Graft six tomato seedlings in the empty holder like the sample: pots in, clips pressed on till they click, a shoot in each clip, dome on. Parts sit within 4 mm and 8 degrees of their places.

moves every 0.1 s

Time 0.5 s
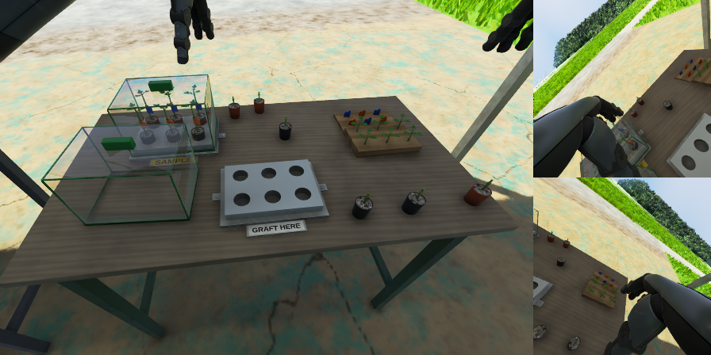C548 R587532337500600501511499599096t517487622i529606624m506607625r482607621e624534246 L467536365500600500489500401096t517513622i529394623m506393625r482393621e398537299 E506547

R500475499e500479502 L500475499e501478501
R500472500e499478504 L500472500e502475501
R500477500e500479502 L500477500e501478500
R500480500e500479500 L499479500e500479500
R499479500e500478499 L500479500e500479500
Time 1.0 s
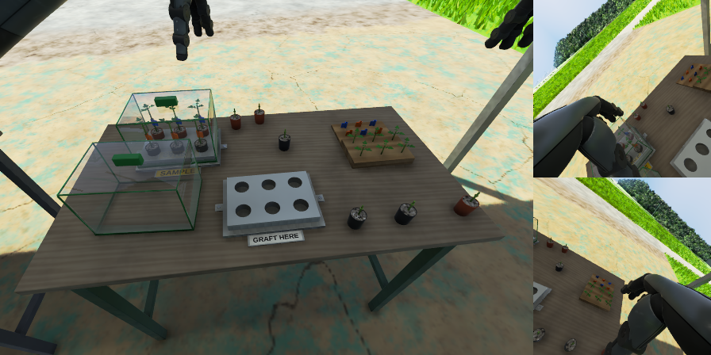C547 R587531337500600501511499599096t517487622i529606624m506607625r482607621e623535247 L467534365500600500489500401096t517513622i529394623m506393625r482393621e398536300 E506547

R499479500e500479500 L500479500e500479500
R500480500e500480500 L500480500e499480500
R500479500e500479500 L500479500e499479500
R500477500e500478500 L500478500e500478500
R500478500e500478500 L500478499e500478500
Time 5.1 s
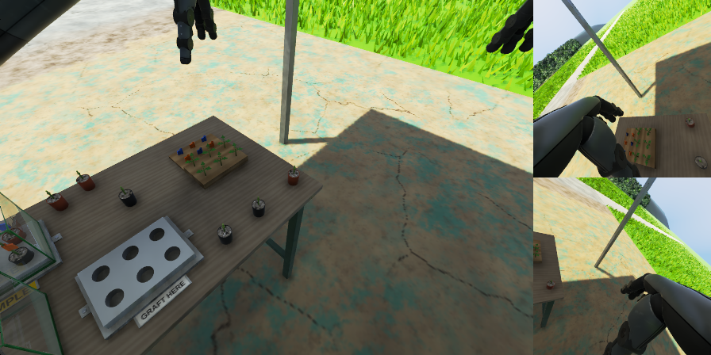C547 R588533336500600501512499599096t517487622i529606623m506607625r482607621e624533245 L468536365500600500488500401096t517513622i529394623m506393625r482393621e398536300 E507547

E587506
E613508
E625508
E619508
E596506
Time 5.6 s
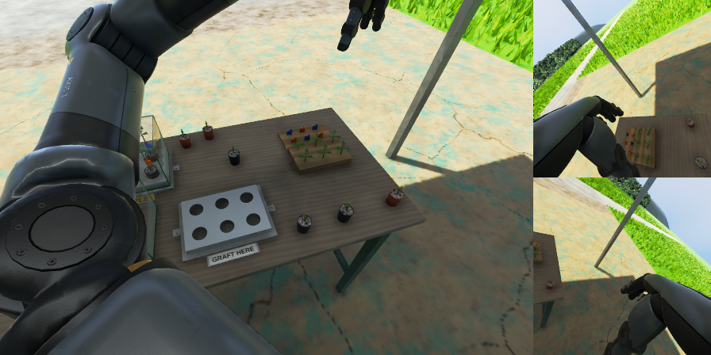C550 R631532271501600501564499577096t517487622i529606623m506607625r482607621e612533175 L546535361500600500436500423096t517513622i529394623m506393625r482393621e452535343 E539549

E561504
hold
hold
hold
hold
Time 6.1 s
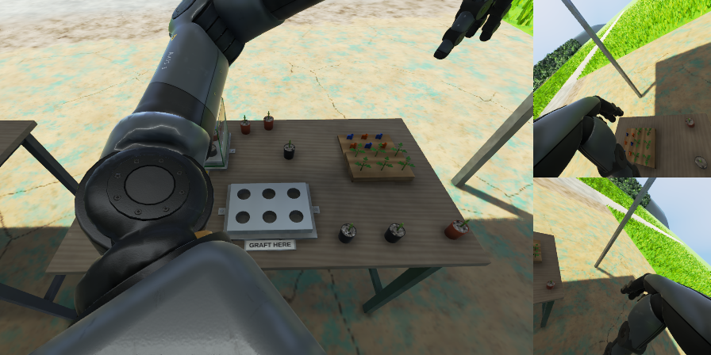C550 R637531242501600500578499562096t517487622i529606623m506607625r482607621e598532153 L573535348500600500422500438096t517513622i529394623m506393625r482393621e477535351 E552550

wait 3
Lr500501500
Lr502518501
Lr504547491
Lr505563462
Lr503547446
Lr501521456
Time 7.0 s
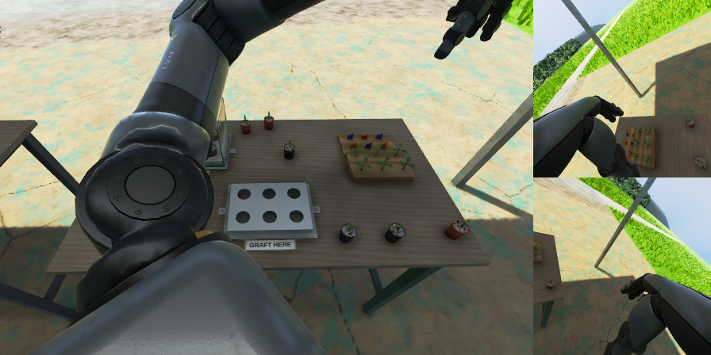C550 R637531242501600500578499562096t517487622i529606623m506607625r482607621e598532153 L573535348500600500422500438096t517513622i529394623m506393625r487459579e477535351 E552550

hold
Lr500500494
L499500501t500498501i500502501m500502500
L495504505500498500500t500493502i499507501m500508500
L490510510500496500500t500489502i499511501m500512500
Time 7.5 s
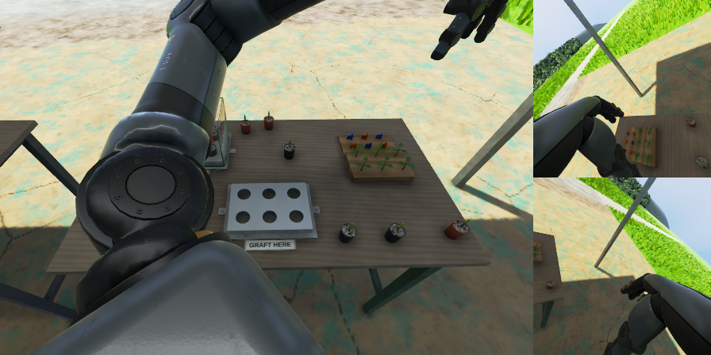C550 R637532243501600501578499562096t517487622i529606623m506607625r482607621e598532153 L571536349500600500423500436094t517509623i529399625m506398625r487460567e476535351 E552550

L482517517500493500500t500490501i499512500m500512500
L475523524500491500500t500488500i499511500m500512500
L471528528500489500500t500490500i499512500m500512500
L470529529500488500500t500490500i499511500m500512500
L474526526500489500500t500495500i500505500m500505500
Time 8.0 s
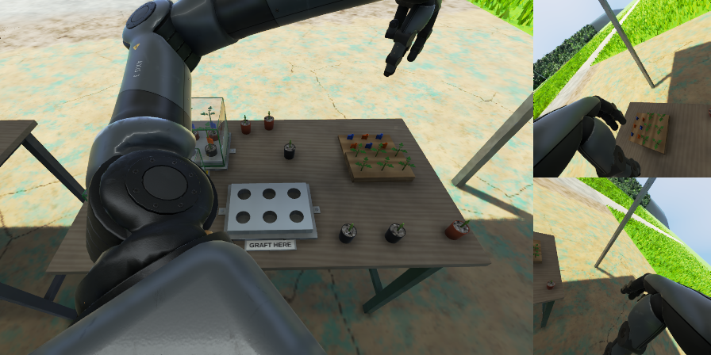C550 R637531242501600500578499562096t517487622i529606623m506607625r482607621e598532153 L558550363501600500436501423059t517493624i527417625m506416625r487460567e460538350 E552550

L479521522500491500500t500496500i500503500m500504500
L484516517500493501500t500497500
L488512512500495501500t500497500
L493506506t500499500i500502500m500501500
L497502502t500492499i500505499m500505499r500500498
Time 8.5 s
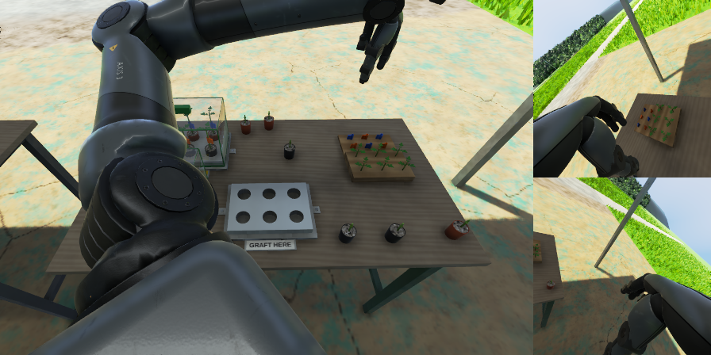C550 R637531242501600500578499562096t517487622i529606623m506607625r482607621e598532153 L551556370500600500443500418054t517489624i527419625m506419625r487460567e450537348 E552550

Lt499500500i500501500m500501500r500500499
Lt500499500i500499500m500499500r500500501
Lt500502500r500500501
Le503507502
Le506517504
Le511527506
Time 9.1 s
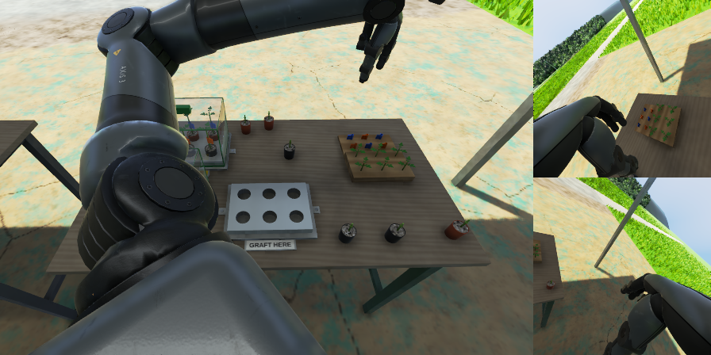C550 R637531243501600501578499562096t517487622i529606623m506607625r482607621e598532153 L551556370500600500443500418052t517487623i527419625m506419624r487460567e451540349 E552550

Le515533507
Le519533505
L500500500e520535503
Le523535501
Le525534499
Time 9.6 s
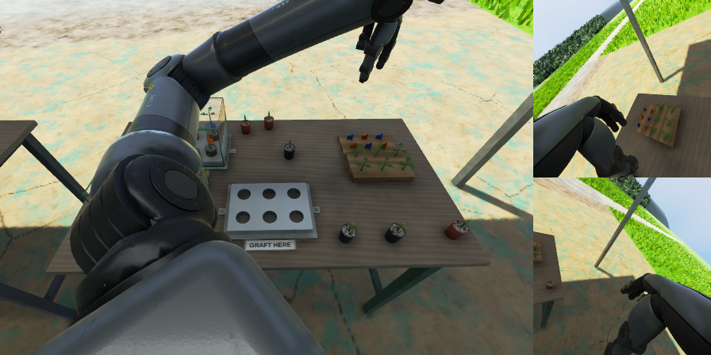C550 R637532242501600500578499562096t517487622i529606623m506607625r482607621e598532153 L551556370500600500443500418052t517487623i527419625m506419624r487460567e461559351 E552550

Le519525498
hold
hold
hold
L495504504500498500500e490496500
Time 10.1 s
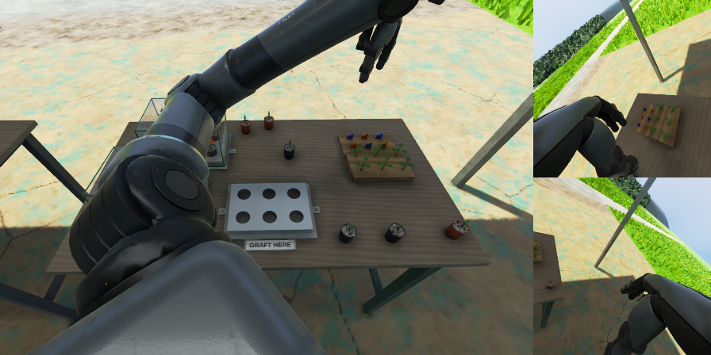C550 R637532243501600500578499562096t517487622i529606623m506607625r482607621e598532153 L551556370500600500443500418052t517487623i527419625m506419624r487460567e466565350 E552550

L490509510500496500500e477492499
L485514515500494500500e470487498
L481519519500493500500e467491495
L475524524500490500500e470499493
L471528528500488500500
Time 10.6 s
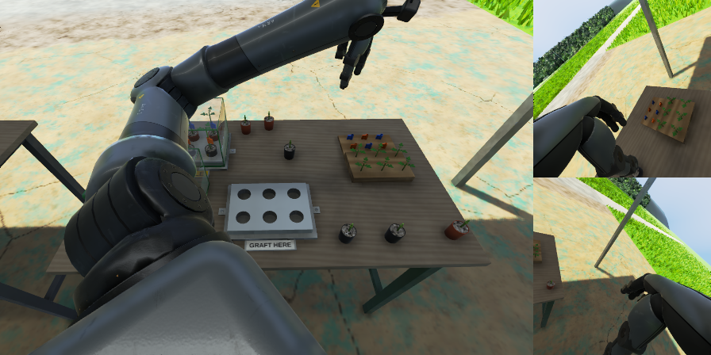C550 R637531242501600501578499562096t517487622i529606623m506607625r482607621e598532153 L543565379500600500454500411052t517487623i527419625m506419624r487460567e451561348 E552550

L470530530500488500500
L469529531500488500500
L469530531500488500500
L469530530500488500500
L469530530500488500500
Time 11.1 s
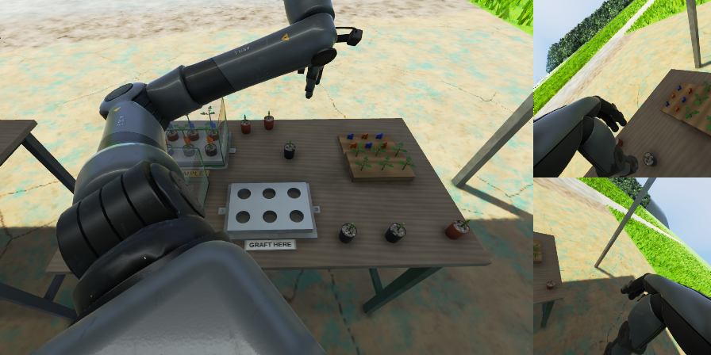C550 R637531243501600501578499562096t517487622i529606623m506607625r482607621e598532153 L526581395501600500475500403052t517487623i527419625m506419624r487460567e439566343 E552550

L470530531501488501500e490513491
L470530531501487501500e493514492
L470530530500487500500
L469530530500488500500
L469530530501488500500
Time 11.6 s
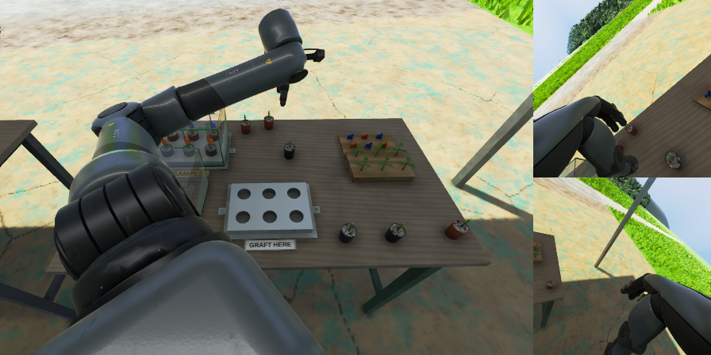C550 R637531242501600500578499562096t517487622i529606623m506607625r482607621e598532153 L511595410500600499495499400052t517487623i527419625m506419624r487460567e435573338 E552550

L469530530501488501500
L470530530500488501500
L470530530500488500500
L470530530501487500500
L470530530501487500500e509505503
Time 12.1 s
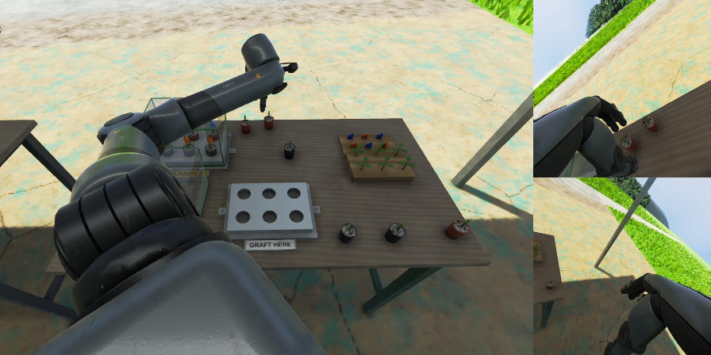C550 R637531242501600501578499562096t517487622i529606623m506607625r482607621e598532153 L493613428500600500520500402052t517487623i527419625m506419624r487460567e436577337 E552550

L471530530501487500500e513505505
L474529527501488500500e515506505
L479527522501490500500
L486522515500494500500
L492515508
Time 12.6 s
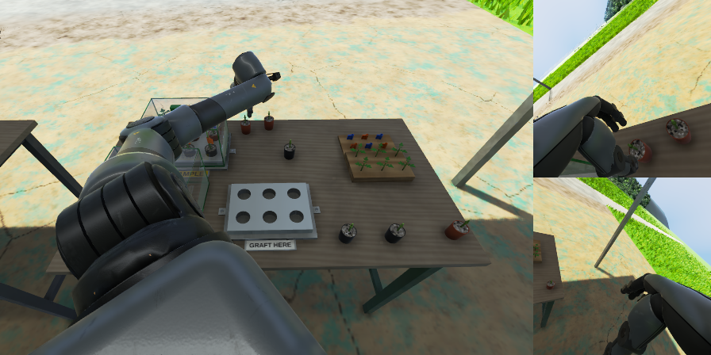C550 R637532242501600500578499562096t517487622i529606623m506607625r482607621e598532152 L480629441500600499539499408052t517487623i527419625m506419624r487460567e443580339 E552550

L497508503
hold
hold
hold
L501507499
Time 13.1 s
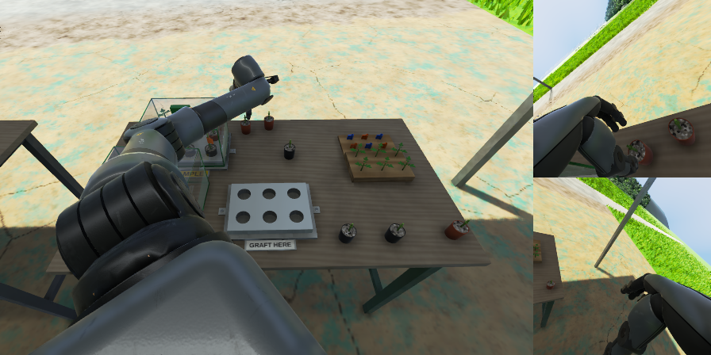C550 R637532242501600500578499562096t517487622i529606623m506607625r482607621e598532153 L480631442500600500539500408052t517487623i527419625m506419624r487460567e444581340 E552550

L501515497
L501522497
L501525497
L501523498
L500517499
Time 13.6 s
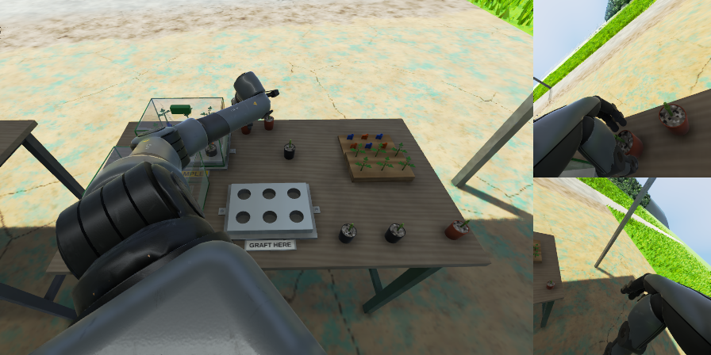C550 R637532242501600500578499562096t517487622i529606623m506607625r482607621e598532153 L480642441500600499539499408052t517487623i527419625m506419624r487460567e446585338 E552550

L500509500501499500500
hold
L500500500500500500500
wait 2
Lt500497500i500503500m500503500
Lt500494500i500505500m500505500
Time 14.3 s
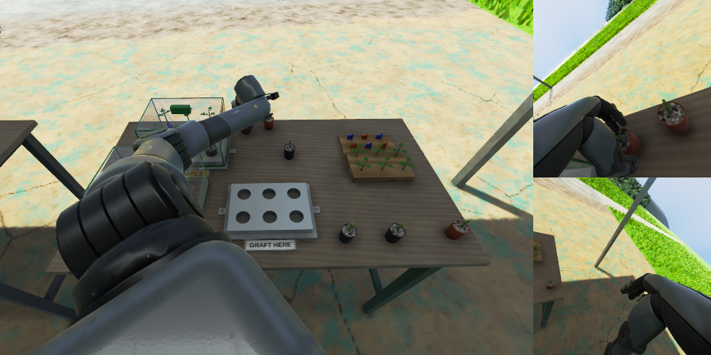C550 R637532242501600500578499562096t517487622i529606623m506607625r482607621e598532153 L480644441500600500539500408051t517487623i527420625m506419624r487460567e447586338 E552550

hold
Lt500495500i500505500m500505500
Lt500496500i500505500m500505500
Li500505500m500505500
Lt500497500i500505500m500505500
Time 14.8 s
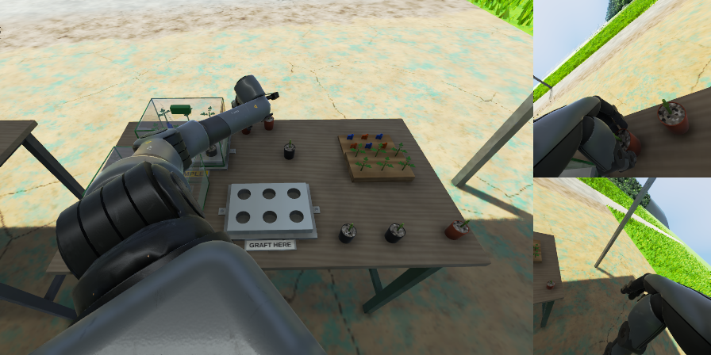C550 R637532242501600500578499562096t517487622i529606623m506607625r482607621e598532153 L480644441500600500539500408036t517480624i526428625m506427624r487460567e447586338 E552550

Lt500496500i500505500m500502500
Lt500501500i500505500m500499500
Lt500499500i500501500m500501500
Lt500495499i500501499m500504499r500500499
Lt500491499i500502499r500500497
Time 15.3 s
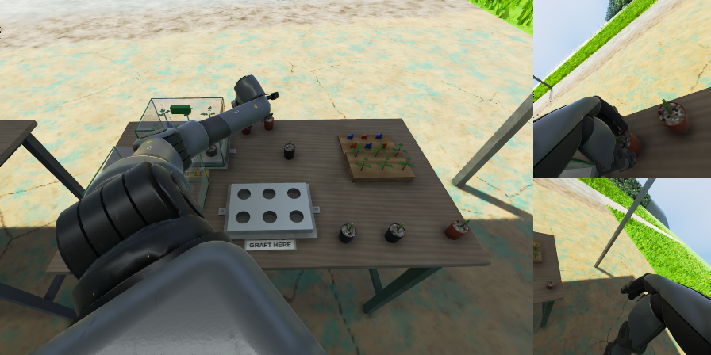C550 R637532242501600500578499562096t517487622i529606623m506607625r482607621e598532153 L480644441500600500539500408034t517480624i526430624m506429625r487460566e447586338 E552550

L500499500t500493499
L500493500t501493499r500500497
L501485497r500500497
L507481485500501500500t501493499m500504499r500500497
L513481471500502500500r500500497e476495492
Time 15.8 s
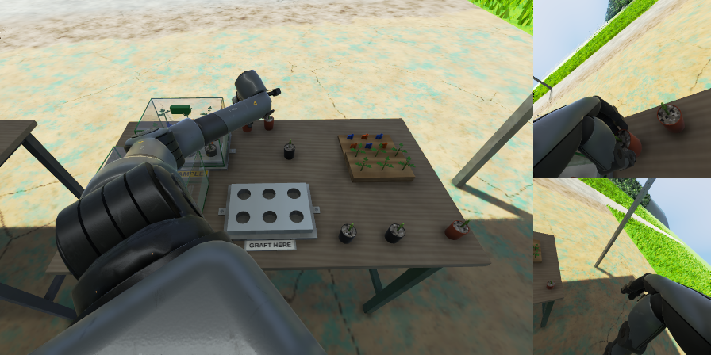C551 R637532242501600500578499562096t517487622i529606623m506607625r482607621e598532152 L482638437500600500538500408033t517479624i526430624m506429625r487460561e443585337 E552550

L519484460500504500500t500492499i500503500r500500497
L523488453500505500500t500491498i500504499
L524492450499505500500t500490498m500505498r500499497
L525493450499504500500
L525494450499504500500e487502490
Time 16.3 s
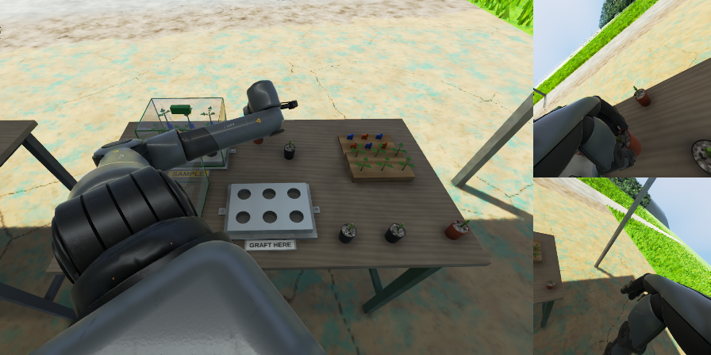C550 R637532242501600500578499562096t517487622i529606623m506607625r482607621e598532153 L494633412500600501531501405033t517479623i526431624m506429624r487459557e431586330 E552550

L524494450499505500500r500499499
L524493450499505500500
L525493450499504500500
L525494450500504500500e499504496
L525494450500505500500
